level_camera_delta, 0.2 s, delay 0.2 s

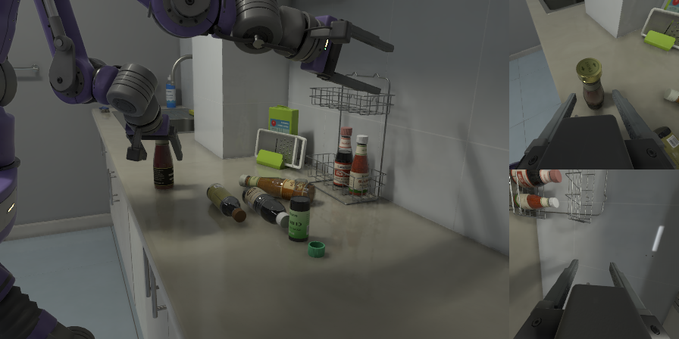R 207 17 693, 87 28 42, 25 -96 12, 60. L -208 218 890, 1 67 75, 100 0 -1, 70. Camera 303, 0 27 96, 100 -1 0

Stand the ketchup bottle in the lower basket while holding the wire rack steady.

R500500500 L500520522500500500500
